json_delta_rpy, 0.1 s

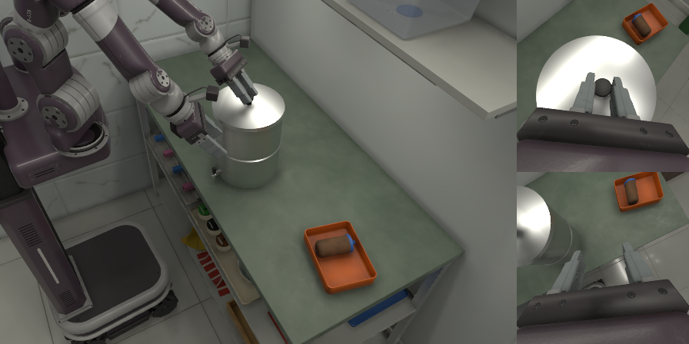R 322 -400 334, 54 -21 -81, -36 -93 0, 60. L 515 -237 290, 33 -58 -74, -87 -49 -1, 27. Base. Camera -35 -1073 1051, 40 55 -73, 84 -55 4

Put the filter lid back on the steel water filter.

{"left": {"position": {"x": -0.8, "y": -0.7, "z": -0.8}, "grip": 0.00}}
